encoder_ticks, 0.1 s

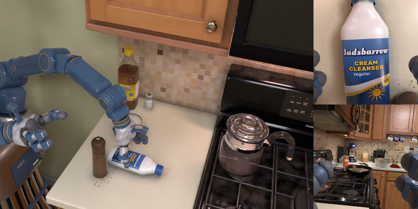R joints -70 23 -87 134 -19 -77 105, 518 -223 309, 92 10 37, 10 -99 2, 73, tips 0 -48 116, 15 48 118, -15 47 117. L joints -22 60 -1 45 -27 64 116, 676 -12 79, 36 -1 -93, -4 -100 0, 98, tips 0 60 116, 15 -60 117, -15 -60 117. Torso joints 100. Camera 978 -793 931, -22 76 -61, 94 32 6
1249,2312,1060,3578,1837,1178,3246,73,0,-48,116,15,48,118,-15,47,117,1794,2732,2037,2557,1743,2777,3364,98,0,60,116,15,-60,117,-15,-60,117,100

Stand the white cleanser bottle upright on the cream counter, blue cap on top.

1248,2312,1060,3578,1837,1178,3245,74,0,-49,115,15,48,118,-15,48,117,1806,2770,2034,2530,1745,2760,3358,91,0,57,117,15,-57,118,-15,-57,118,100
